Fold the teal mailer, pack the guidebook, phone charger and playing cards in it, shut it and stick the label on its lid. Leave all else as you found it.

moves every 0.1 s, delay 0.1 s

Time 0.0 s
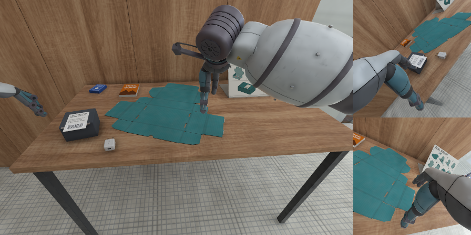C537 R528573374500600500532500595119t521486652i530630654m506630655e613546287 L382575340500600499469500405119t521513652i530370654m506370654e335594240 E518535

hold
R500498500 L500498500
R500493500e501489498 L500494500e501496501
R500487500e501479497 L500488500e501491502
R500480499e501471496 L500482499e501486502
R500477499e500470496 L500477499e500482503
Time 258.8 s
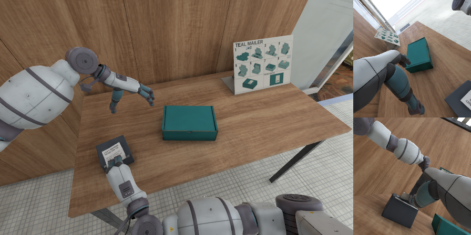C549 R446639313460553575475415547000t521553652i525568654m508555583e590638270 L453622371500600500405500468119t522522647i530362649m506362650e361596282 E502548

R505474491e501498503
R506473490e501498503
R506473490m500501499
R505480492
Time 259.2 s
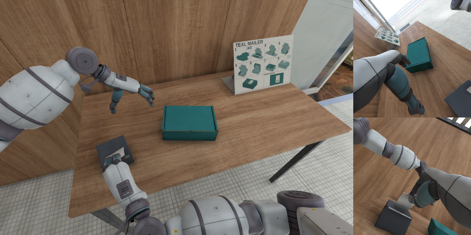C549 R448629310460553575475415547000t521553652i525568654m509555579e591637272 L453622371500600500405500468119t522522647i530362649m506362650e361596281 E502548

R502490496
hold
hold
hold
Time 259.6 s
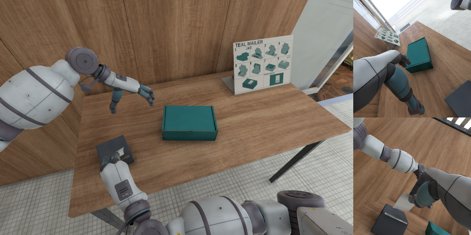C549 R449622307460553575475415547000t521553652i525568654m509556579e591637272 L453622371500600500405500468119t522522647i530362649m506362650e361596282 E502548

R506493506500501500500 Lt500499501i500500501m500502501
R514487513500503500500e508493505 Lt500496503i500504503m500505503
R526488524500507500500e516489505 Lt500492505i500508505m500508505
R535495533500509500500e522488502 Lt500490505i500510505m500510504
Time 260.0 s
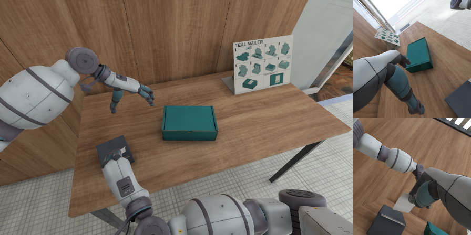C549 R451620310461553575476415547000t521553652i525568654m509556579e592636273 L453622371500600500405500468119t522521648i530362650m506363651e361596282 E502548

R540499538500511500500e527488499 Lt500489504i500511504m500511502
R541501539500511500500e526488497 Lt500489502i500511502m500511500
R541500539501511500500e525488497 Lt500491501i500510500m500511500
R541501539500511500500e523488498 Lt500491500i500505499m500511500
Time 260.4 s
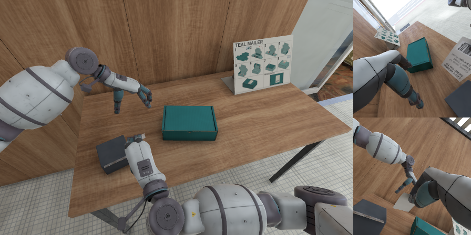C549 R467619324471553580482415550000t521553652i525568654m509556579e602630273 L453622371500600500405500468110t522509653i530379656m506377655e361596282 E502548

R541501539500511499500e521488498 Lt500491500m500511500
R541500540500511499500e519487499 Lt500489500i500504499m500511500
R541500540500511500500e518488499 Lt500490500i500507500m500511500
R541501539500511500500e516489499 Lt500490500i500510500m500511500
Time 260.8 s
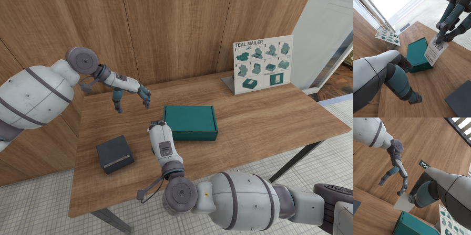C549 R485619340484553583489415552000t521553652i525568654m509556579e612625272 L453622371500600500405500468088t522496654i530385655m506390655e361596282 E502548

R541501539500511500500e515489499 Lt500490500i500510500m500511500
R541500539501511500500e513489500 Lt500491500i500510500m500511500
R540500539501511500500t503512496e511489501 Lt500491500i500510500m500511500
R540500539500511499500e509490502 Lt500491500i500510500m500511500
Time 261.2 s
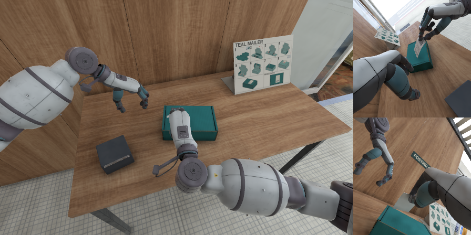C549 R502619356496553585498415553000t521553652i525568654m509556579e618620271 L453622371500600500405500468063t522484654i530397655m506404655e361596282 E502548

R537502536500510500500e507491501 Lt500491500i500510500m500505500
R531505530500509500500e505494501 L503501501t500491500i500511500m500505500
R519510518500506500500 L517501507499504500500t500490500i500507500m500504500
R508515506 L532503514498507500500t500496500i500507500
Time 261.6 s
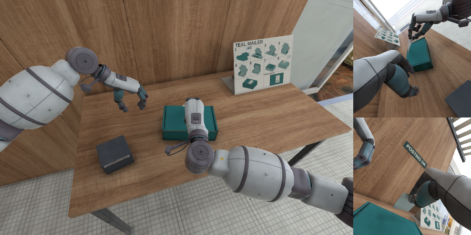C549 R518620370507553585505415552000t521553652i525568654m509556579e622616272 L453622371500600500405500468042t522474654i530410655m506414655e361596282 E502548

R502519497 L545503520497510500500t500495500i500505500
R501518494 L549504522497510500500t500494498i500507498m500503499
R500517492 L551503523497510500500t500498500i500502500m500501500
R499517491e500504495 L549503522497510500500
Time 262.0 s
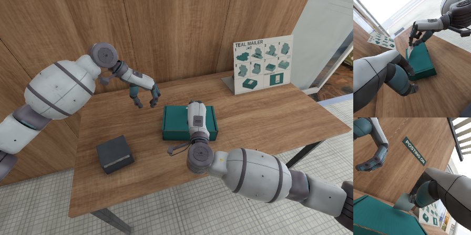C549 R520626371510553584506415553000t521553652i525568654m509556579e621619269 L469623378500600496402500480028t522467653i530418655m506418654e375599295 E502548

R499518490 L549503522497511500500m500499500
R500517491 L549504522498511500500i500499500m500499500
R500517492 L547504521498510500500
R500516493 L541503518498508500500
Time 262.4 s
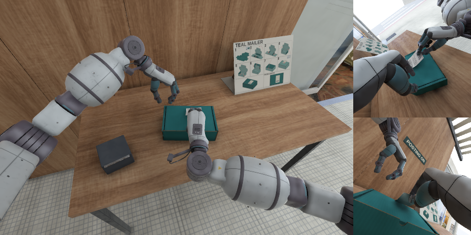C549 R520633367510553584506415552000t521553652i525568654m509556579e622621267 L489625387500600491400499495028t522467654i530418655m506418654e396598310 E502548

R499511495 L526502511499505500500
hold
R499500500
hold
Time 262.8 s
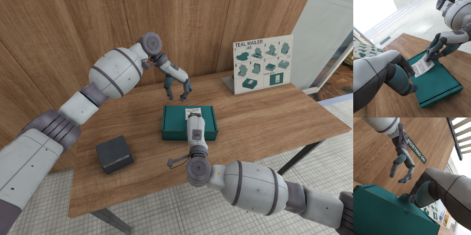C549 R519638365510553584506415552000t521553652i525568654m509556579e620622265 L500626391499599489400499503029t522467654i530417655m506418654e409596316 E502548

hold
L513504497e503500501
L525507494
L538511490
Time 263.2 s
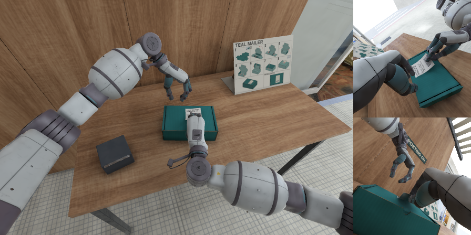C549 R520638365510553584506415552000t521553652i525568654m509556579e621622265 L502626391499599490400499503029t522467654i530417655m506418654e409596317 E502548

L541513490
L539518490
L529521492
L516522495
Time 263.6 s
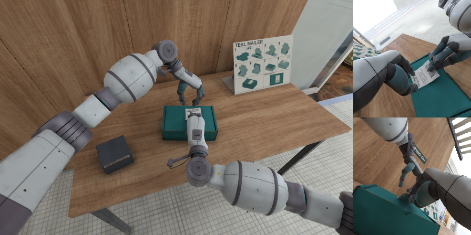C549 R520638365510553584506415552000t521553652i525568654m509556579e621622265 L517632387499599489400499503029t522467654i530417655m506418654e418599318 E502548

L506519498500500499500
L500515500
L500514500
L500513500
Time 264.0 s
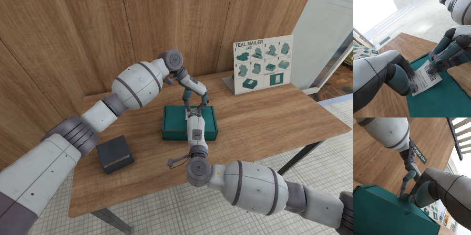C549 R520638365510553584506415553000t521553652i525568654m509556579e621622265 L521639386499599489400500503029t522467654i530417655m506418654e421603316 E502548

L500513500
L499513500
Lt499498499
Lm500497502
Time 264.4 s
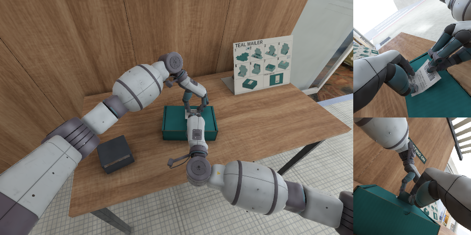C549 R520638366510553584506415552000t522553652i525568654m509556579e621623265 L522641386500600490400500503029t522468654i530417655m506419653e421604316 E502548

hold
Lm499496503
Rt501506498i501492497 Lt499497500
Rt500501500i500499500 Lt499496500m499496504
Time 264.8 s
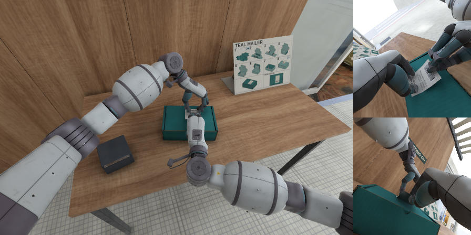C549 R520638366510553584506415552000t522553652i525568654m509556579e621623265 L522641386500600491400500503029t522468653i530418655m506419653e421604316 E502548

Rt500499500i500501500 Lm500495504
hold
Rt500499500i500501500 Lt499496499m500494504
Ri500502500 Lt499496499
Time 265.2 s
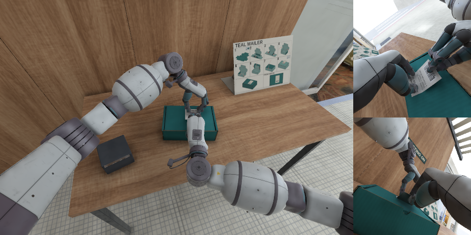C549 R520638366510553584506415552000t522550653i525569654m509556579e621623265 L522641386500600491400500503028t521467654i530418655m506420653e421604316 E502548

Rt500495500i499505500m500500501 Lm500493504
Rt500487499i499510500m500500502
Rt500485499m500499509 Lm499492505
Rt500486499m500499506 Lm499491505
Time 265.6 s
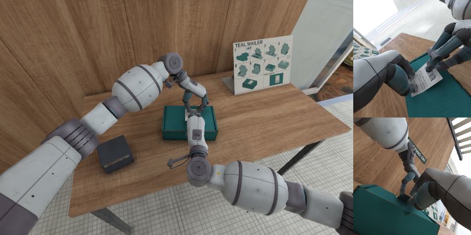C549 R520638366510553584506415552004t522541653i524576654m509556580e621623265 L522641386501600491400501503026t521465653i530418655m506420653e421604316 E502548

Ri499501501m500499509 Lt500499500
Rt500495500m500500507 Lm499490505
Rt500499500 Lm499489505
Rt500500501
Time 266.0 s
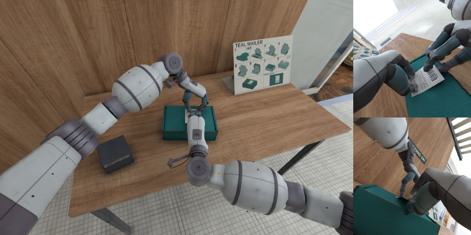C549 R520637366510552585506415552015t521531652i523579655m509554591e621623265 L522641386501600491400501503025t521465653i530418655m506420653e421604316 E502548

Rt500502501m500500501 Lt500501500m499488505
Rt500503501m500500501
Rt500504500 Lm499487506
Rt500504500i500501500 Lt501502501
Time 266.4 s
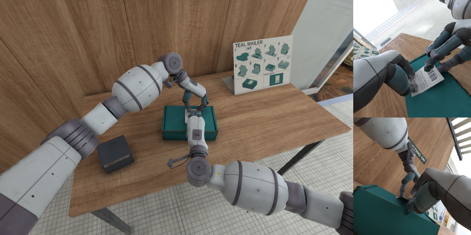C549 R520637366510553585506415552013t521533653i523579655m509554593e621623266 L522641386501600491400501503025t521465653i530418655m506420653e421605316 E502548

Lm500486506
Rt500503500
Lm500486506
Rt501501500 Lt501503500m499485506
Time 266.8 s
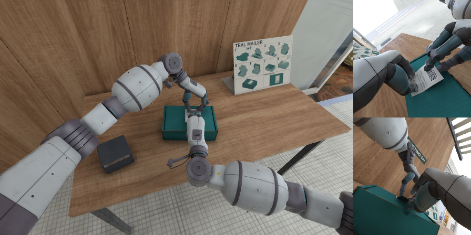C549 R520637365510553584506415552010t521537653i523580655m509554593e621623265 L522641386501600491400501503026t521465653i530418655m506420654e421605316 E502548

hold
Lm499484506
R500501501 Lt500502500
R500502499
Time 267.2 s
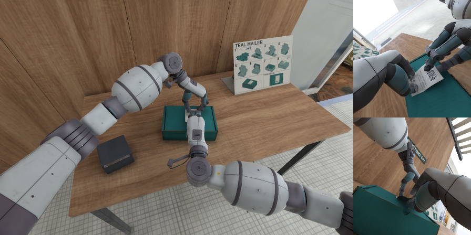C549 R520637365510553584506415552009t521537653i523580655m509554593e621623266 L522641386501600491400501503028t522467653i530418655m506419654e421605316 E502548

R500502496 Lm499483506
R500502492e502499498
R500500490
R499500488 Lt499501501m499483506
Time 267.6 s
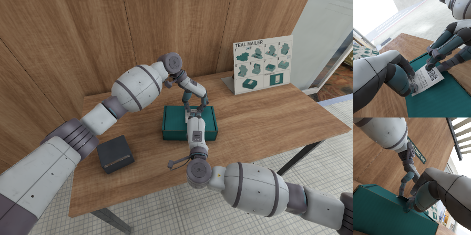C549 R520638364510553585506415552010t522537654i523580655m509554593e622623265 L522641386501600491400501503029t522467653i530418655m506417654e421605316 E502548

R500500488 Lt499500501
R500501489
R501498492 Lt499499500
R500493493 Lt499499499m499487505
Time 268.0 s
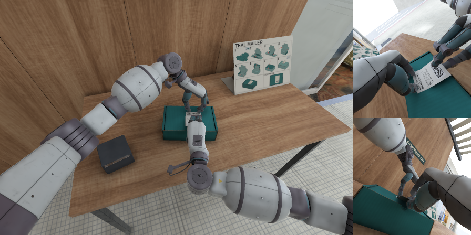C549 R520638359510553584506415552009t522537653i523580655m509554593e623623263 L522641386501600491400502503030t522467654i530418655m506416655e421605316 E502548

R501488498e502496503
R500486503e502495507
R500488506t499499500 Lm500488505
hold
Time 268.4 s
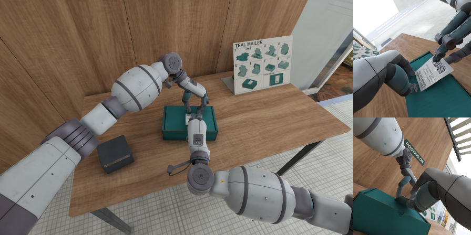C549 R519632358509553585506415552009t522537653i523580655m509554593e623622263 L522641386502600491400502503029t521466653i530418655m505416655e421605316 E502548

hold
R501501502 Lm499489505
hold
Rt499500499
Lm500489505
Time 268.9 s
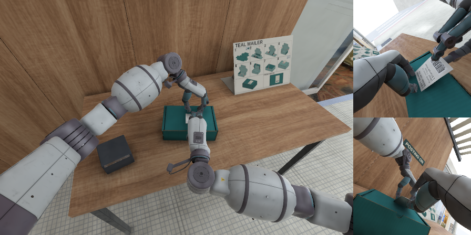C549 R520631358510553584506415552010t521536653i523580655m509554593e623621264 L522641386502600491400502503029t521466653i530418655m506416655e420605316 E502548

R500502503 L499513501
R500503504 Lm500490505
hold
Rt501500501
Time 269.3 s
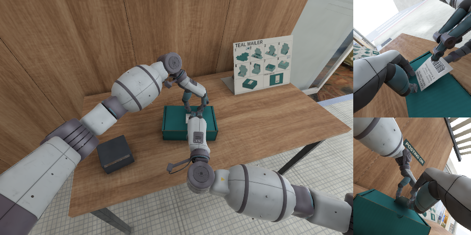C549 R519631358510553584506415552010t521536652i523580655m509554593e623622264 L522641386502600491400502503029t521466653i530418655m506416655e421605316 E502548

Lm499490505
hold
R501502502t500501500
Rt500501500 Lm499491505
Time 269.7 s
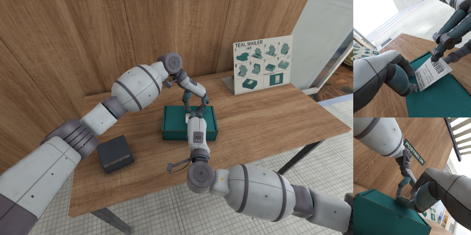C549 R519631358510553584506415552010t521536653i523580655m509554593e623622264 L522641386502600491400502503029t521466653i530418655m506417655e421605316 E502548

L499504501
L499492502
L499483499502500501500e493491503
L500476495507500499500m500497501
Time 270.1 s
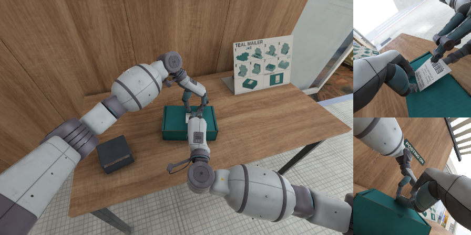C549 R520632358510553584506415552009t521537653i523580655m509554593e623621264 L521639386501600490400501503031t521466653i530418655m505413658e420604316 E502548

R500501501 L499482493507500498500m501507496
R499504504 L499493495m501509495
R500505508
R501506510 L500501502500500500500
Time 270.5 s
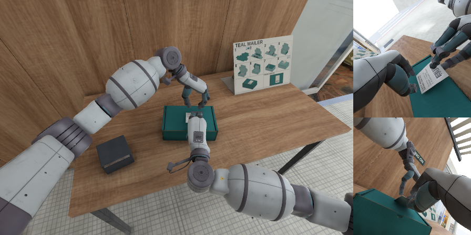C549 R520632359510553584506415552009t521537653i523580655m509554593e623622264 L521633385502600498400502503030t521466653i530418655m506415656e416603316 E502548

R500506509t500499500
R500505508
R500504508
R500504508
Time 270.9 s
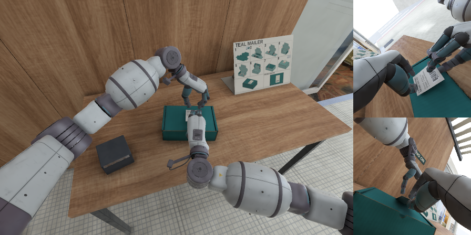C549 R520634363510553584506415552010t521537653i523580655m509554593e622622264 L521632385502600498400502503029t521466653i530418655m506417655e416603315 E502548

R500504506
hold
hold
hold
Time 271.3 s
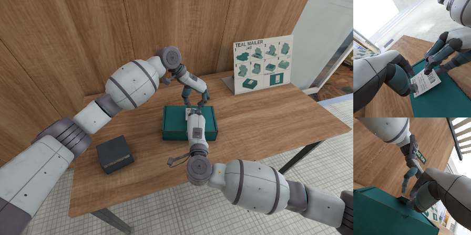C549 R520635365510553584506415552010t521536653i523580655m509554593e621622265 L521633385502600498400502503029t521466653i530418655m506417655e416603315 E502548

hold
hold
R500501499t500501500 L501502500
R500500498 L501502501
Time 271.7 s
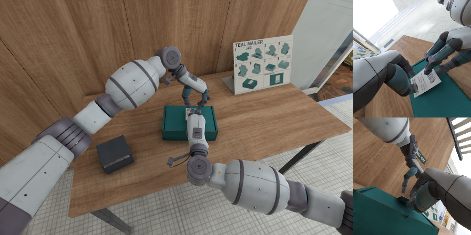C549 R520635365510553584506415552010t521536653i523580655m509554593e621622265 L521633385502600498400502503029t521466653i530418655m506417655e416603315 E502548

hold
hold
hold
L500510496
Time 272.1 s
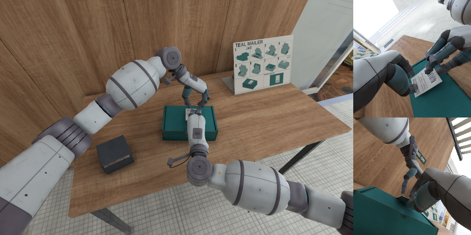C549 R520635365510553584506415552009t521537653i523580655m509554593e621622265 L521633385502600498400502503029t521466653i530418655m506417655e416603315 E502548

L499519492
L499523493
Rt500499500 L500517497
L500515499
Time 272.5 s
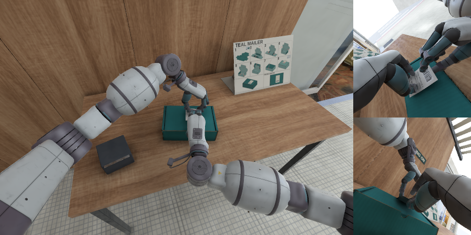C549 R520635365510553584506415553009t521537653i523580655m509554593e622622265 L521639383502600498400503503029t521466653i530418655m506417655e415606313 E502548

L500514499
L500513500
R500502500e500499503 L500512500
R500503498 Lt501500500i500502499m500501499
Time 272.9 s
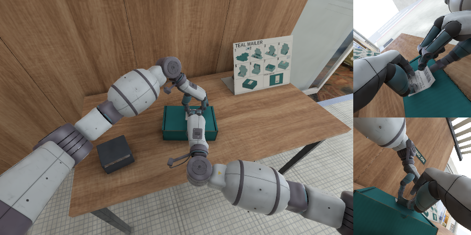C549 R520635365510553584506415552010t521536653i523580655m509554593e622622266 L521641383502600499400502503028t521466652i529418655m506417655e416607313 E502548

R500503495 Lt501495499i500505499m500503499
R500503492 Lt502490498i500508498m500504499
R500502491 Lt502485497i500510498m500505499
R500501489 Lt502487497i500507498
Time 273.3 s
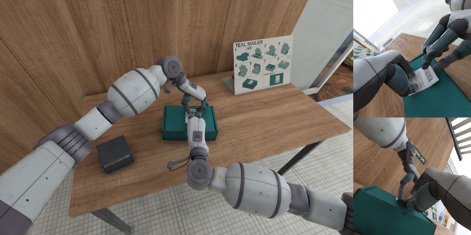C549 R520636362510553584506415552010t521536653i523580655m509554593e622622265 L521641383501600499400501503022t521464652i529423653m506421653e416607313 E502548

R501498489 Lt500503502i500493502m500496501
R501492493e503497500 Lt500509503m500494502
R501486498 Lt499512503i500488502m500493502
R500488501 Lt499512503i501491502m500495502
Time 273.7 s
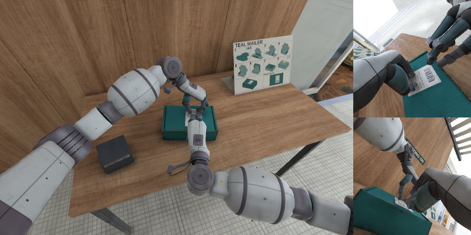C549 R519634358510553584506415552010t521536653i523580655m509554593e623623263 L521641383502600499400502503019t522460652i529422654m506419654e416607313 E502548

Lt499512503i501492501
Lt499512503
R500501502 Lt499513503i500496501
Lt499514503
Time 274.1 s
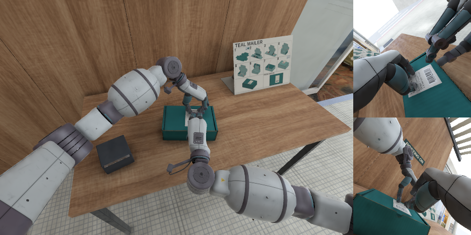C549 R519632358510553584506415552010t521536653i523580655m509554593e623622264 L521641383502600499400502503025t522461652i530414655m506417655e416607313 E502548

Lt500515502i500502500
Lt500515502i500503499
R499501504 Lt500516502i500504499m500499500
Lt500516502
Lt500517502
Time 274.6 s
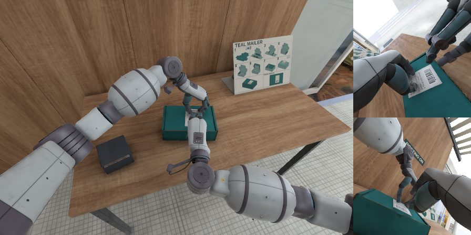C549 R519632358510553584506415552010t521536653i523580655m509554593e623622264 L522641383502600499400502503026t521463653i530416655m506416655e416607313 E502548

Lt500518502m499500500
hold
Lt499516502
R500501507 Lm500501500
